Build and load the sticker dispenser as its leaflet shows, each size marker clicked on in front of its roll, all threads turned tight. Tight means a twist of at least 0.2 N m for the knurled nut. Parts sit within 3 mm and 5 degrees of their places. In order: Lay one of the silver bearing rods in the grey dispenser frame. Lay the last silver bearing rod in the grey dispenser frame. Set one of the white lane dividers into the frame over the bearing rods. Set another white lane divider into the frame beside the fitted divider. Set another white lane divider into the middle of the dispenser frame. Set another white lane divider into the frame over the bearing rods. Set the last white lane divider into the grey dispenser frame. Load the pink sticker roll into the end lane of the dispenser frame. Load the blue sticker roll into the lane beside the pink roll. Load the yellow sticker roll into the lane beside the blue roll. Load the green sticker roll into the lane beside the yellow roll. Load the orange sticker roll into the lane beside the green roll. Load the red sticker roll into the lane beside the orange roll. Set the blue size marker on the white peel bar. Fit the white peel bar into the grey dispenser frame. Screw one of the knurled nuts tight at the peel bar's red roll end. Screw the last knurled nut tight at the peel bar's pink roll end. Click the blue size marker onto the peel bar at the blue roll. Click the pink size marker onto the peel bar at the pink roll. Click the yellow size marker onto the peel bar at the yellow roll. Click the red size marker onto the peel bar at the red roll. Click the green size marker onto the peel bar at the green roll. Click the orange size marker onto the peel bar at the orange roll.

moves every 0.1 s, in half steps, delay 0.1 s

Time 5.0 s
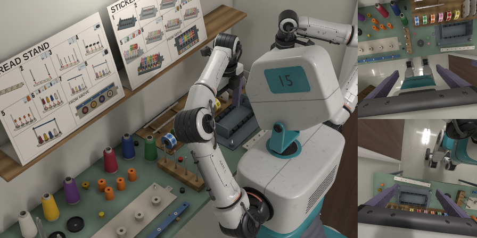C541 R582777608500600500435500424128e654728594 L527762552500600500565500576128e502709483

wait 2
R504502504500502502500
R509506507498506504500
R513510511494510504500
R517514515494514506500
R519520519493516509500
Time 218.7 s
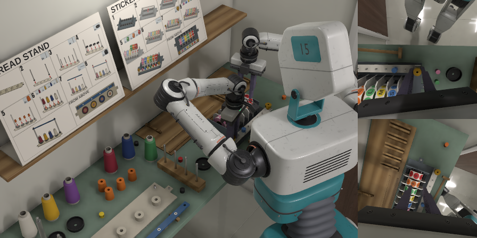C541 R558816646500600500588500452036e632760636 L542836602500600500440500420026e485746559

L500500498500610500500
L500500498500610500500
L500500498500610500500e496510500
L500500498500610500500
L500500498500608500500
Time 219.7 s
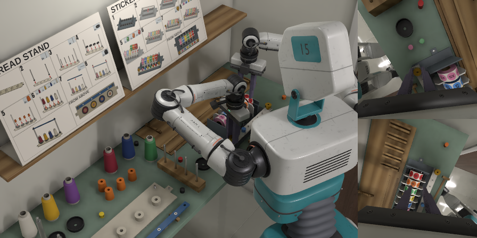C541 R559816646500600500588500452036e632760636 L542836602500600500458500591026e481756560

L498500498500608500500
L498500500500608500500
L498500500500610500500e498508500
L498500500500610500500
L498500500500610500500
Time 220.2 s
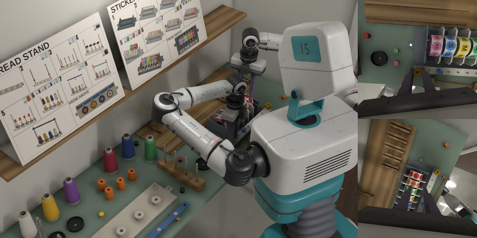C541 R558816646500600500588500452036e632760636 L542836602500600500556500583026e480760561

L498500500500610500500
L498500500500608500500e498508500
L498500500500608500500
L500500500500610500500
L500500500500610500500
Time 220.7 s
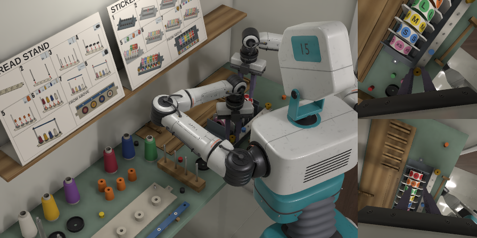C541 R558816646500600500588500452036e632760636 L542836602500600500600500494026e480763561

L500500500500602500500e500504500
L500500500500564500500
hold
L500500500500504500500
hold
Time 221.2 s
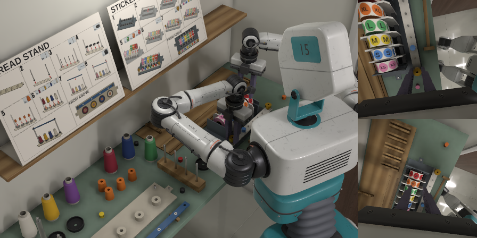C541 R558816646500600500588500452036e632760636 L542836602500600500573500431026e479764561

hold
L500500500500500500510
hold
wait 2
L500500500500492500500
L500500500500454500500
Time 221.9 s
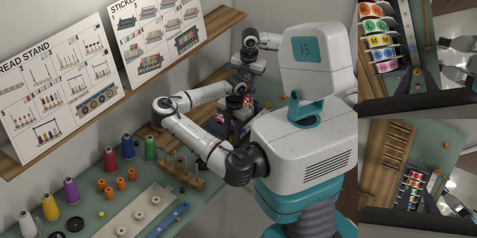C541 R558816646500600500588500452036e632760636 L542836602500600500573500432036e479764561

L500500500500412500500
L500500500500394500500
L500500500500392500500e502488500
L500500500500392500500
L500500500500390500500
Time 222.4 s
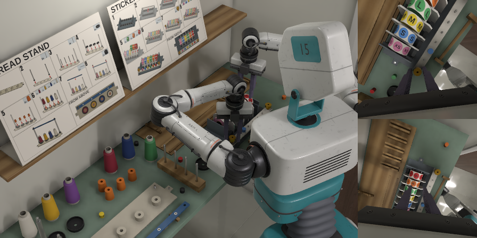C541 R558816646500600500588500452036e632760636 L542836602500600500600500509036e480763561

L500500500500390500500e502486498
L500500500500390500500
L500500500500390500500
L500500500500392500500
L500500500500392500500e502484498
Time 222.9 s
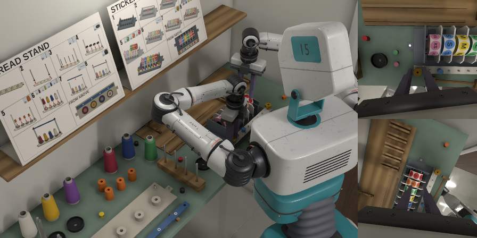C541 R558816646500600500588500452036e632760636 L542836602500600500543500590036e480760561

L500500500500390500500
L500498500502390500500
L500500500500392500500
L500500500500392500500e504482498
L502500500500390500500
